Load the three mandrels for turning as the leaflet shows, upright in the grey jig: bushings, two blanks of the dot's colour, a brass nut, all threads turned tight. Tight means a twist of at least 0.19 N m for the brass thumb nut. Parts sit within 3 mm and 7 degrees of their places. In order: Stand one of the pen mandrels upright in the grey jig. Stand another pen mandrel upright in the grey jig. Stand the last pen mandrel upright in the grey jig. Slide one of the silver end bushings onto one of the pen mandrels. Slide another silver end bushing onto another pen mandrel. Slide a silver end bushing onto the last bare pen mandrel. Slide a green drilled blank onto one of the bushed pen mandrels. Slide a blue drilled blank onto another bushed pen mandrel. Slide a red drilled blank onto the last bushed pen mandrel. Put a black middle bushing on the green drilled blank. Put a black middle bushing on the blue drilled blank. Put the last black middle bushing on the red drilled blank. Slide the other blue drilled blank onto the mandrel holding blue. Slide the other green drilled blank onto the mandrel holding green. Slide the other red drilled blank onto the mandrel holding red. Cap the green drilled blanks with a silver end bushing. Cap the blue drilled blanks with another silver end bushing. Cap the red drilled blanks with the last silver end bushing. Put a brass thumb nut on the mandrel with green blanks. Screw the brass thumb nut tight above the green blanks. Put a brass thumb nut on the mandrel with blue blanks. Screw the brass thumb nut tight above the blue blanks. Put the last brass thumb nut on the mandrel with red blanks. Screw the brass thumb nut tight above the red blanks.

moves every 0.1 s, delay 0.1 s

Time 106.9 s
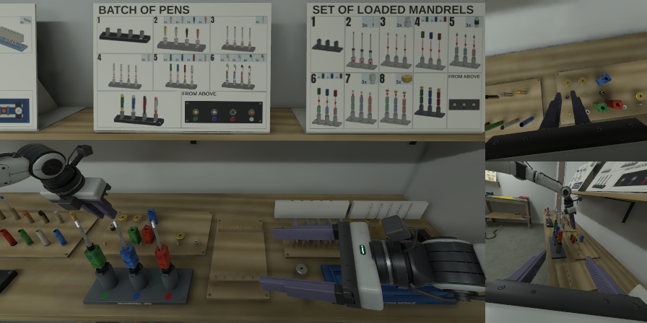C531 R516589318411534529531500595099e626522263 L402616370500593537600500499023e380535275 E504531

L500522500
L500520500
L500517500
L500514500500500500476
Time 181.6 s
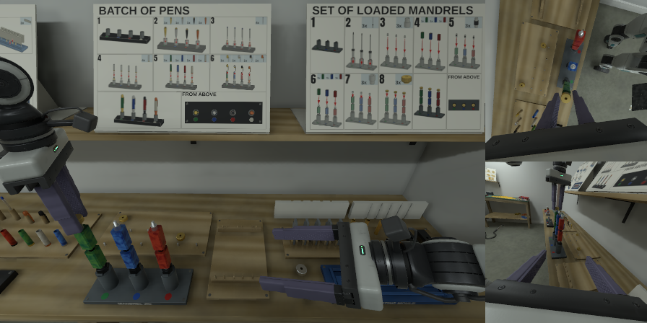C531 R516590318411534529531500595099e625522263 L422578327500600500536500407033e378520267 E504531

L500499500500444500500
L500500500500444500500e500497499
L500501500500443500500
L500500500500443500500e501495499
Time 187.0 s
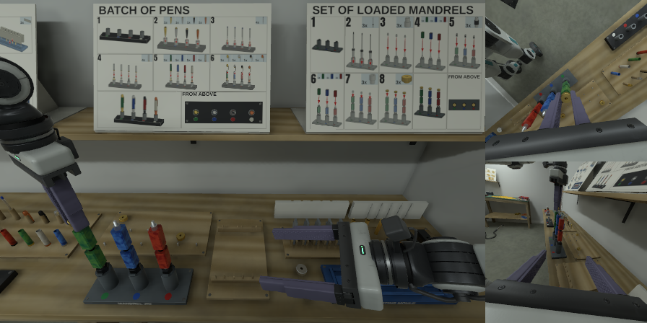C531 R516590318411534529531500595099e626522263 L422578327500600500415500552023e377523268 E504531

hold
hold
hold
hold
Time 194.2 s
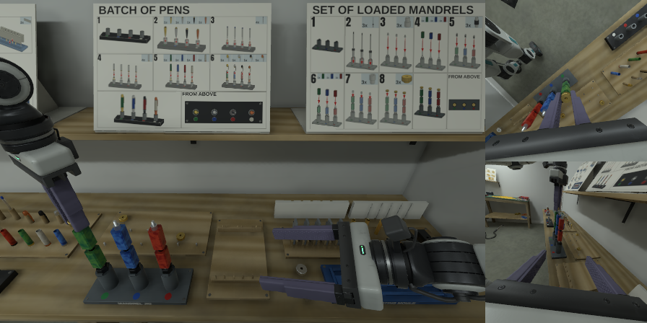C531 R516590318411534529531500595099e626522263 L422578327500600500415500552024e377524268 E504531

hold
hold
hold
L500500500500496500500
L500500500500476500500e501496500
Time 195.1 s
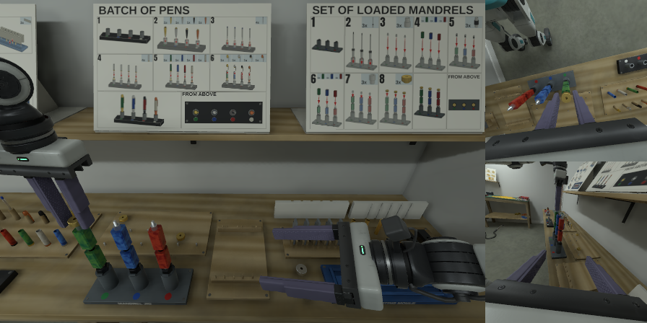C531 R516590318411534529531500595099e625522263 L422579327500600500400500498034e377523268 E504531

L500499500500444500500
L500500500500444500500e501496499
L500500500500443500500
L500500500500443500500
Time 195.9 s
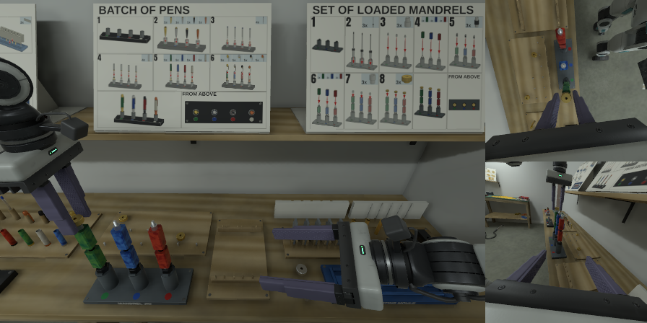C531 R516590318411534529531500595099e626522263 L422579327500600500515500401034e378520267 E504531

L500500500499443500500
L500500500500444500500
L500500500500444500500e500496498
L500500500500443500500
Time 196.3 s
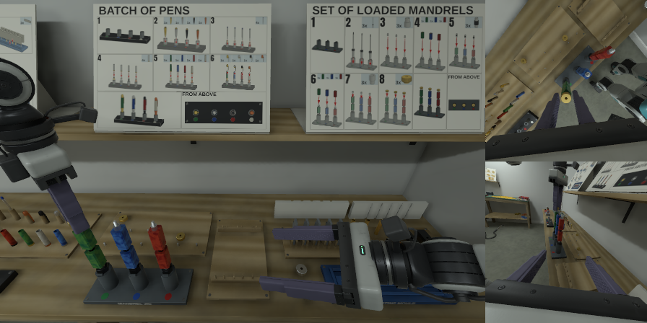C531 R516590318411534529531500595099e626522263 L422579327500600500579500438034e378519267 E504531

L500500500500443500500
L500500500500444500500e501496499
L500500500500444500500
L501499500500443500500
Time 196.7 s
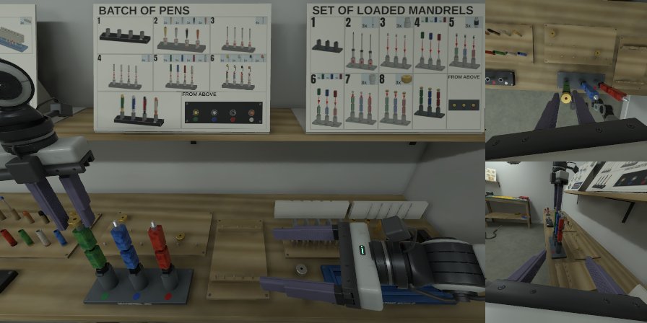C531 R516590318411534529531500595099e626522263 L422579327500600500596500529034e378518266 E504531

L500500500500443500500e501496499
L500500500500444500500
L500500500500444500500
L500500500500443500500e500496498
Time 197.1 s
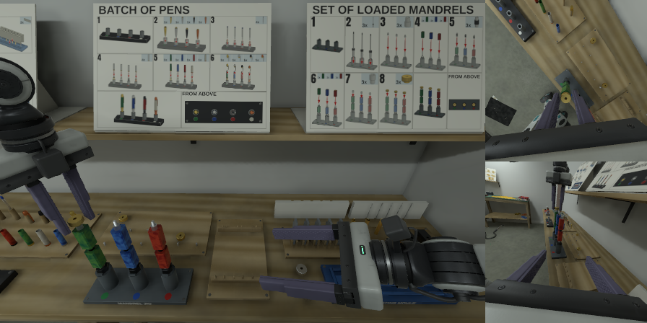C531 R516590318411534529531500595099e626522263 L422578327500600500541500591034e379516266 E504531

L500500500500443500500
L500500500501444500500e501495498
L500500500501448500478
L500500500500467500500
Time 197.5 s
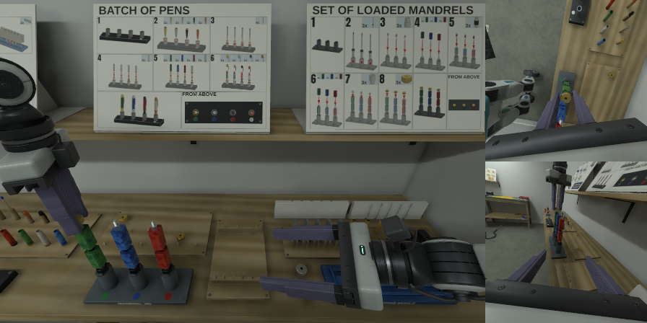C531 R516590318411534529531500595099e626522263 L422579327500600500468500595034e379514266 E504531

L500500500
hold
L500500499500500500500
hold
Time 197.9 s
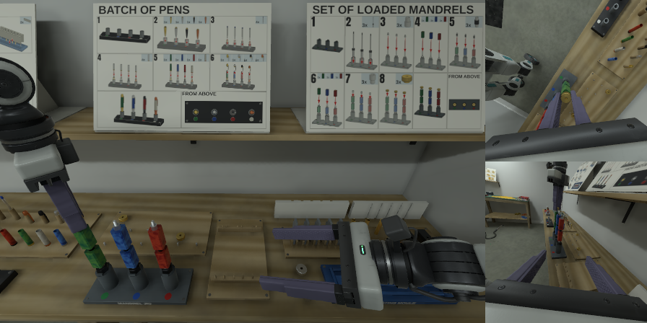C531 R516589318411534529531500595099e626522263 L422578327500600500434500575023e379514266 E504531

L500500500500504500500
L500500500500524500500
L500500500500545500500e499502500
L500500500500554500500
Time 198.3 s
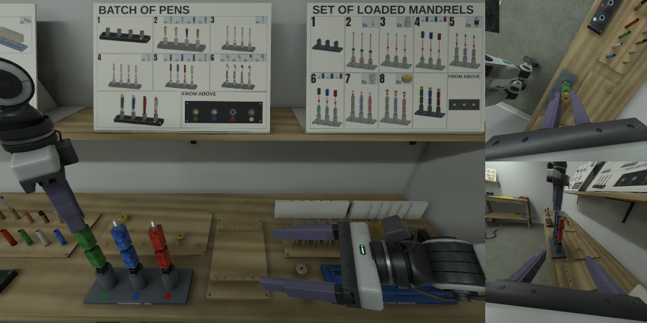C531 R516589318411534529531500595099e626522263 L422578327500600500439500579023e379514266 E504531

L500500500500556500500
L500500500500557500500e499503500
L500500500500557500500
L500500500500556500500
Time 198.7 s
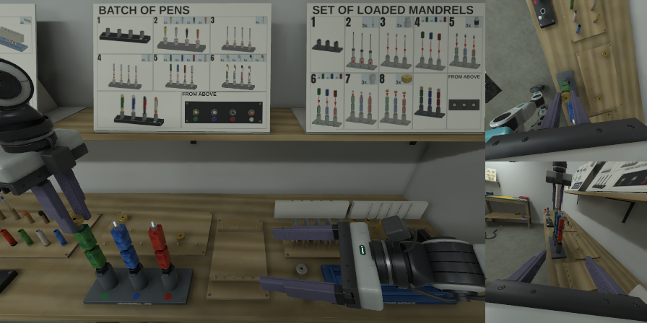C531 R516590318411534529531500595099e626522263 L422579327500600500526500597023e378516266 E504531

L500500500500556500500e500502501
L500500500500557500500
L500500500500557500500
L500500501500557500500
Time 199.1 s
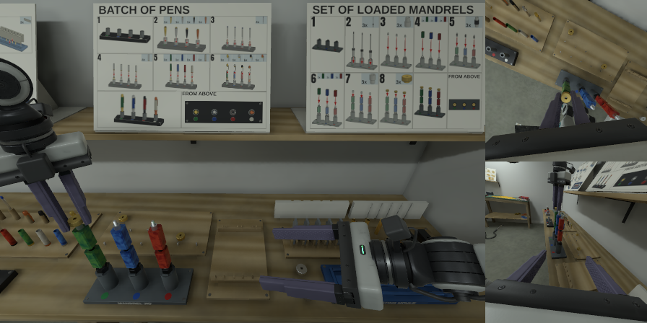C531 R516589318411534529531500595099e626522263 L422579327500600500584500554023e378517266 E504531

L500500501500556500500e500501501
L500500500500556500500
L500500500500557500500
L500500500500557500500e500502501
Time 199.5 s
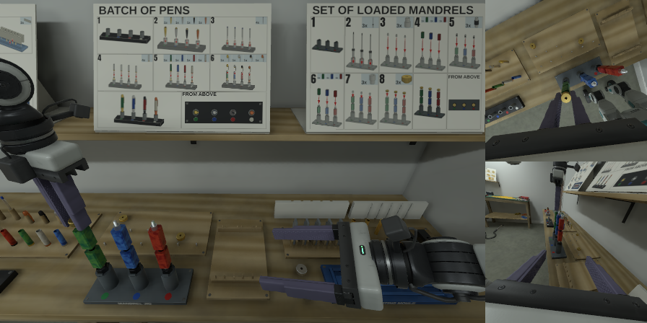C531 R516590318411534529531500595099e626522263 L422579327500600500592500461023e378519267 E504531

L500500500500557500500
L500500500501557500500
L500500500500556500500e499503500
L500500500500556500500
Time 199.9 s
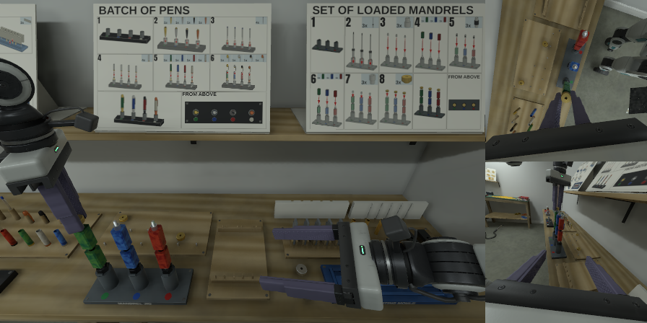C531 R516590318411534529531500595099e626522263 L422579327500600500531500405023e378521267 E504531

L500500500500557500500e500501500
L500500500500557500500
L500500500500556500500
L500500500500556500500e499500499
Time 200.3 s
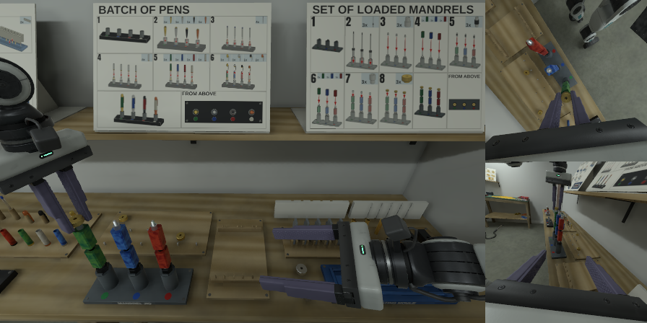C531 R516589318411534529531500595099e626522263 L422579327500600500449500414023e378521267 E504531

L500500500500557500500
L500500500500557500500
L500500500500557500500
L500500500500557500500e500501500
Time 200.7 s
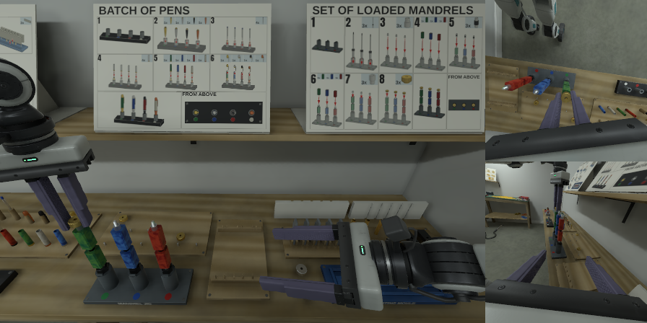C531 R516590318411534529531500595099e626522263 L422579327500600500404500472023e378522268 E504531

L500500500500552500500
L500500500500532500500
L500500500500512500500
hold
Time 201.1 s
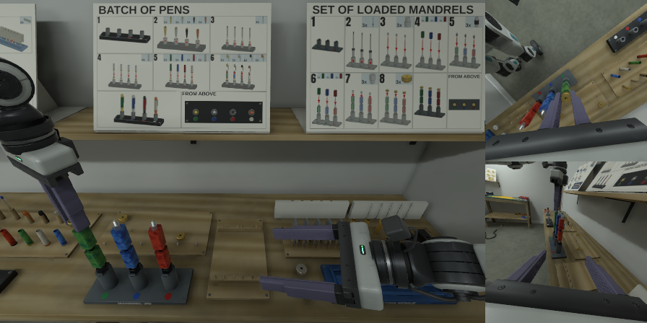C531 R516589318411534529531500595099e626522263 L422579327500600500412500548023e377523268 E504531

hold
L500500500500500500510
hold
hold
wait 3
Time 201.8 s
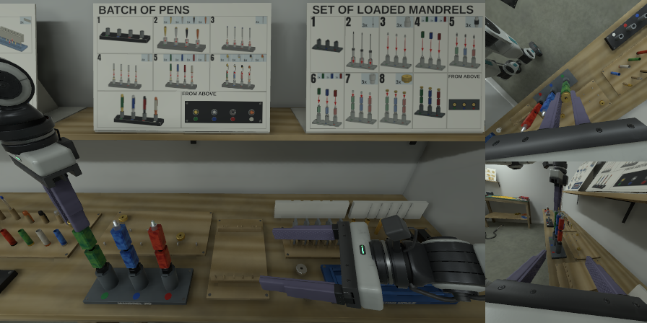C531 R516589318411534529531500595099e626522263 L422579327500600500415500552023e377523268 E504531

L500500500500496500500
L500500500500476500500
L500500500500455500500e500497499
L500500500500445500500
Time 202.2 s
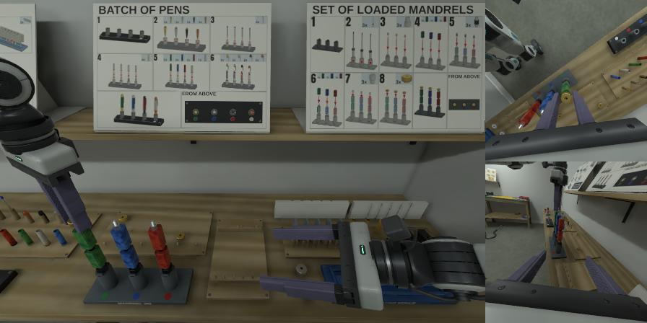C531 R516589318411534529531500595099e626522263 L422579327500600500411500546033e377523268 E504531

L500500500500444500500
L500500500500444500500e500498499
L500500500500443500500
L500499500500443500500e500496498
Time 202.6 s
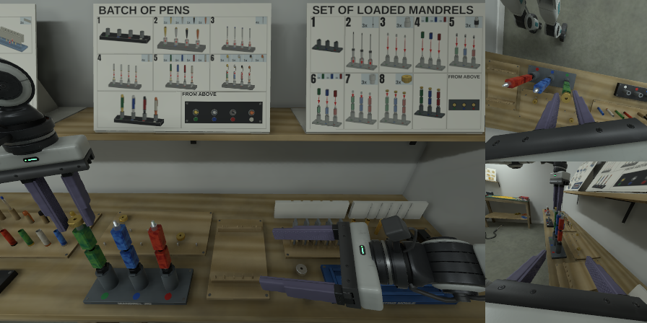C531 R516590318411534529531500595099e626522263 L422579327500600500410500457033e378522268 E504531

L500500500500443500500
L500500500500444500500
L500500500500444500500e500497499
L500500500500443500500
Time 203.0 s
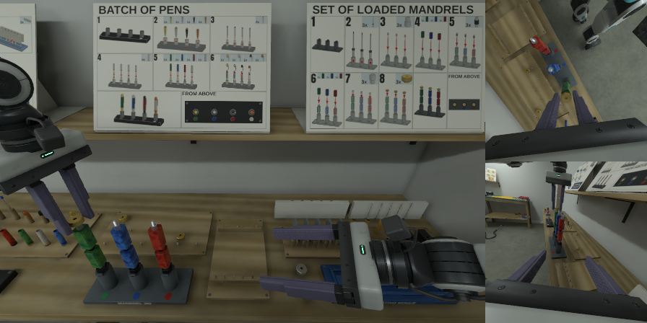C531 R516589318411534529531500595099e626522263 L422579327500600500473500404033e378521267 E504531

L500500500500443500500
L500501500500444500500e501496499
L500500500500444500500
L500499500500443500500
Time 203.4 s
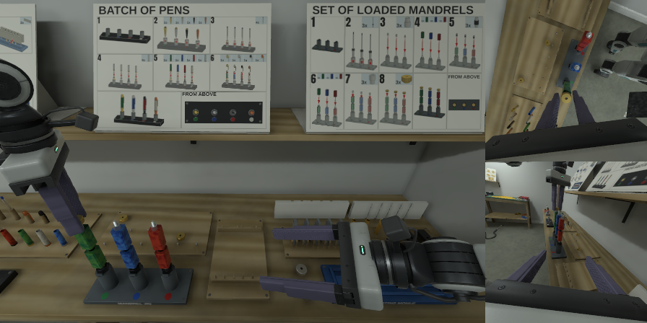C531 R516590318411534529531500595099e626522263 L422579327500600500546500411033e378520267 E504531

L500500500499443500500e501496500
L500500500500444500500
L500500500500444500500
L500500500500443500500e500496498
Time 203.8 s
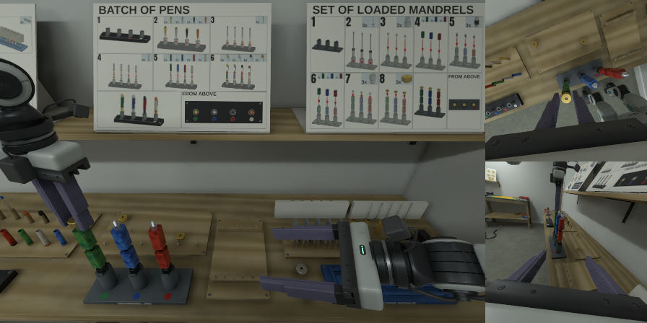C531 R516589318411534529531500595099e626522263 L422579327500600500599500487033e378518266 E504531

L500500500500443499500
L501500500500444500500
L500500500500444500500e501495499
L500500500500443500500
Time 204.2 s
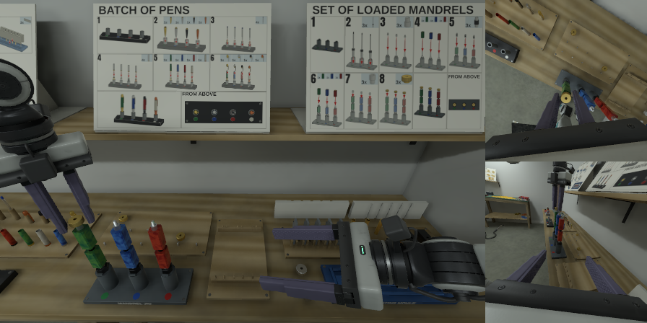C531 R516590318411534529531500595099e626522263 L422579327500600500582500558033e378517266 E504531

L500499500500443500500
L500500500500444500500e501496499
L500500500500444500500
L500500500500444500500
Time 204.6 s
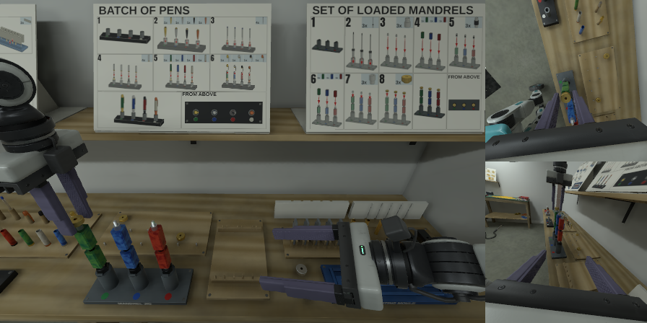C531 R516590318411534529531500595099e626522263 L422579327500600500510500600033e379515266 E504531

L500500500501447500479e500495497
L500500500501467500500
L500500500500489500500
L500500500
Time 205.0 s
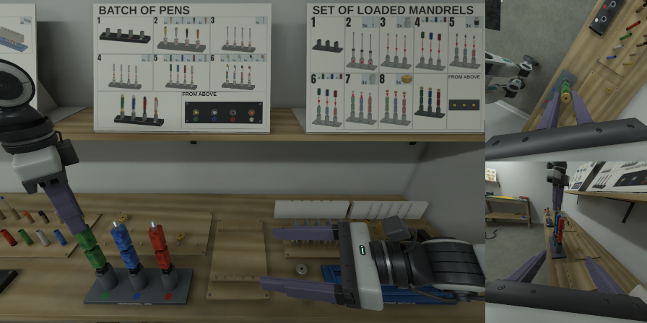C531 R516590318411534529531500595099e626522263 L422579327500600500436500577029e379514265 E504531

L500500500500504500500
L500500500500524500500
L500500500500545500500
L500500500500554500500e499503500
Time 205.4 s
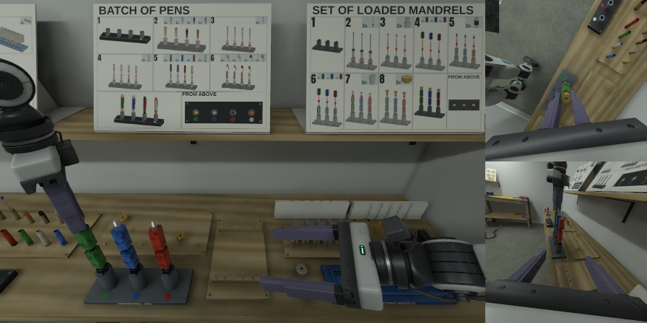C531 R516590318411534529531500595099e626522263 L422579327500600500446500584023e379514266 E504531

L500500500500556500500
L500500500500557500500
L500500500500557500500e499503500
L500500500500556500500
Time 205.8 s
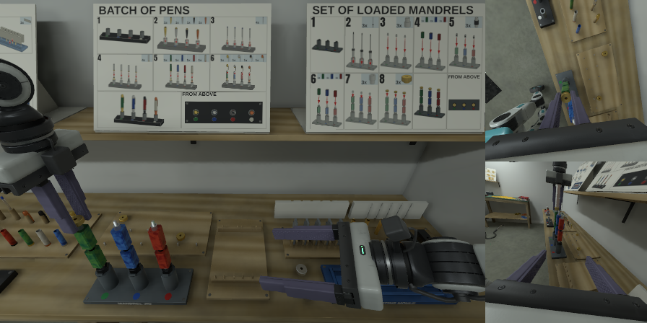C531 R516590318411534529531500595099e626522263 L422579327500600500526500597023e378516266 E504531

L500500500500556500500
L500500500500557500500e500502501
L500500500500557500500
L500500500500557501500
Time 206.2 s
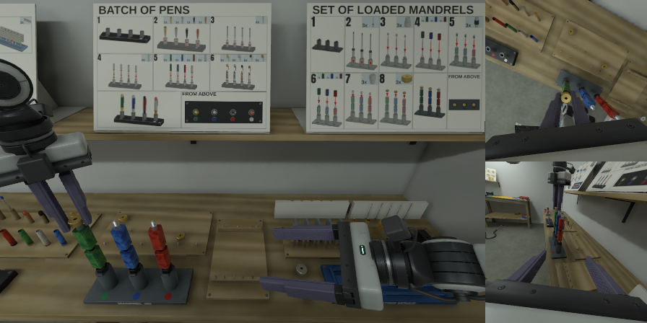C531 R516590318411534529531500595099e626522263 L422579327501600500590499544023e378517266 E504531

L500500500500556500500
L500500500500556500500e500501501
L500500500500557500500
L500500500500557500500
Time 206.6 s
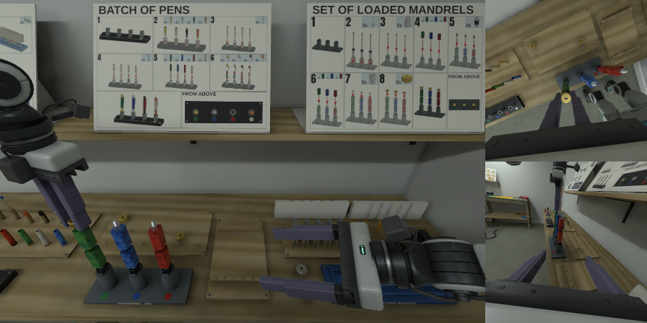C531 R516590318411534529531500595099e626522263 L422579327500600500596500471023e378519267 E504531

L500500500500556500500e500502501
L500500500501557500500
L500500500501557500500
L500500500500557500500e500501500
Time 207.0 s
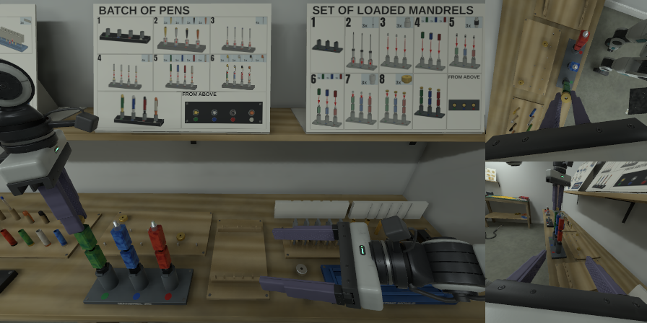C531 R516590318411534529531500595099e626522263 L422579327500600500531500405023e378520267 E504531

L500500500500557500500
L500500500500557500500
L500500500500558500500e500502501
L500500500500558500500
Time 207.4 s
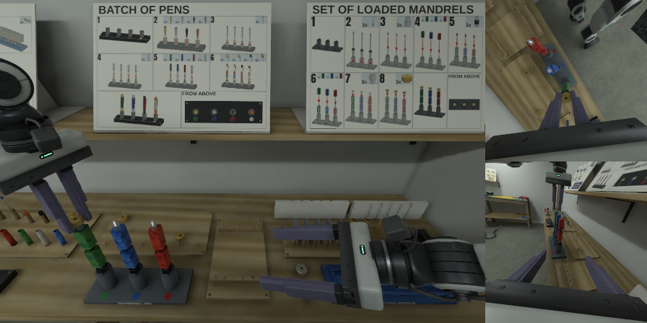C531 R516589318411534529531500595099e626522263 L422579327500600500459500409023e378521267 E504531

L501500500500558500500
L500500500500558500500e499501499
L500500500500558500500
L500500500500558500500
